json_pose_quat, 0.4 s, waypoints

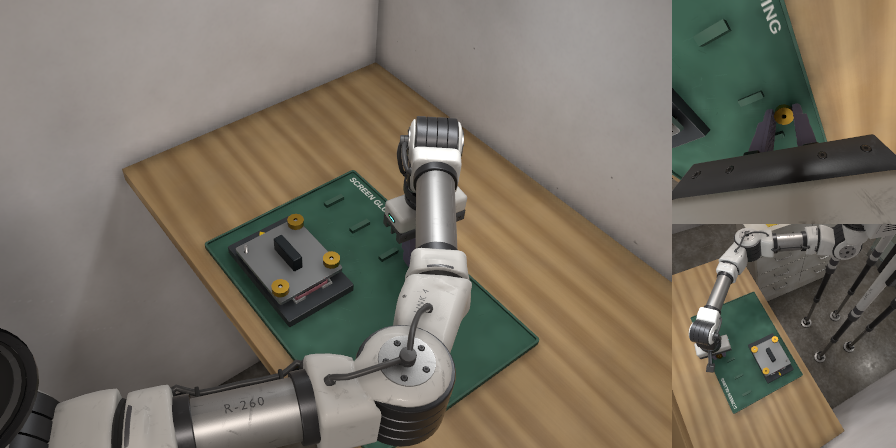R 803 222 21, 0 0 -100, 100 4 0, 25. Base. Camera 399 -345 819, 29 62 -73, 91 -41 1
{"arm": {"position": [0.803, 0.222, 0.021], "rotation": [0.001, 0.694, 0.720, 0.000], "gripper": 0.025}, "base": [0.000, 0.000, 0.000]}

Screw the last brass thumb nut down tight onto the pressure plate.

{"arm": {"position": [0.770, 0.236, 0.077], "rotation": [0.000, 0.549, 0.835, -0.002], "gripper": 0.019}}
